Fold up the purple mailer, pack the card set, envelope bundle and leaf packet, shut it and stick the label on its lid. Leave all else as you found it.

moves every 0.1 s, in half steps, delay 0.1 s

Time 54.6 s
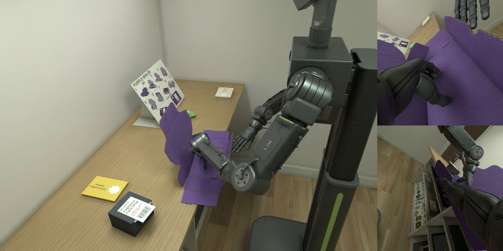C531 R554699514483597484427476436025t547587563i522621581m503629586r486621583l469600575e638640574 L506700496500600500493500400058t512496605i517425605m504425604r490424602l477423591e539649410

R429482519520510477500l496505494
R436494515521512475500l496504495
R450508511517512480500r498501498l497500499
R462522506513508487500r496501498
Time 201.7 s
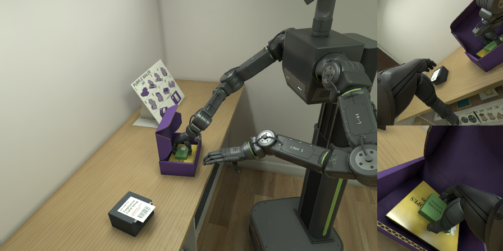C531 R478693507498600500401498517062t513502604i518577605m504576605r490577602l478576591e544630564 L518663444458591503590542493080t512526594i517396595m503395596r490395593l475399575e612620389

Re454412485
Re460412474
Re465412465
Re471414455
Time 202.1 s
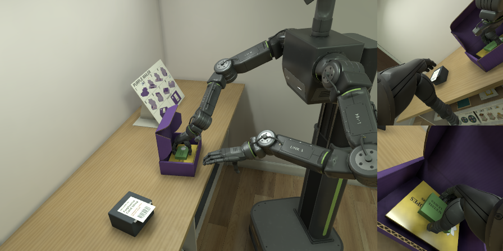C531 R478693507498600500402498517062t513502604i518577605m504576605r490577602l478576591e536617563 L518663444458591503590542493080t512526594i517396595m503395596r490395593l475399575e612620389

Re477414442
Re486420434 Le494496498
Re493440445
R500496506
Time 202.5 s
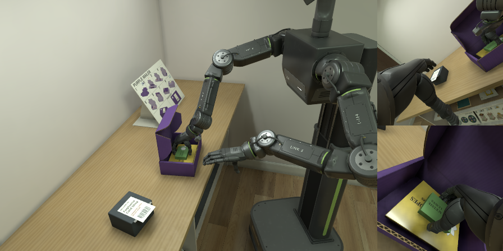C531 R478693507498600500401499517062t513502604i518577605m504576605r490577602l478576591e532603555 L518663444458591503590542493080t512526594i517396595m503395596r490395593l475399575e612620389

hold
hold
hold
hold
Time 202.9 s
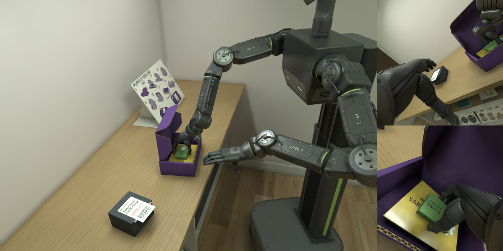C531 R478693508499600500402499517062t513502604i518577605m504576605r490577602l478576591e532598552 L518663444458591503590542493080t512526594i517396595m503395596r490395593l475399575e611620388

R504480501
R506460500e495482522
R508438501501500503500e493476535
R515424501502500507500e493478548 L503498503
